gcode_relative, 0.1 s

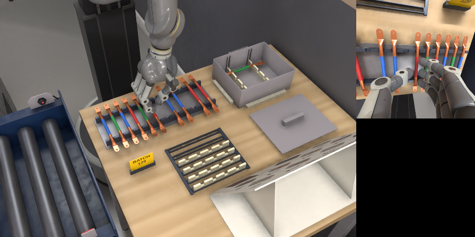R 493 -56 908, 0 -17 -98, -2 -98 17, 11, tips 0 -18 175, 30 16 178, 0 16 178, -30 16 178. Base. Camera 1222 -352 1714, -58 30 -75, 47 88 -1

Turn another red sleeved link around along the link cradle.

G91 G1 X0.0 Y-0.3 Z-0.7 A-0.2 B0.0 C0.0 S11.3
